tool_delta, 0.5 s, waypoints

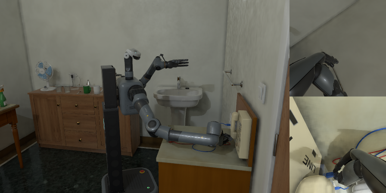R 488 598 1239, 80 7 60, -30 91 30, 0, tips 16 43 122, 24 53 124, 6 44 70, -13 41 62. L 324 213 1919, 75 -10 -65, -66 -5 -75, 96, tips 17 13 122, 29 -106 123, 6 -107 125, -18 -107 121. Base. Camera 661, -1 26 97, 100 3 0

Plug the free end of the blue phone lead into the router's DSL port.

R505497508500500500500t501501500i500496498m500500500r500500500 L499498502500500500500 B500500500
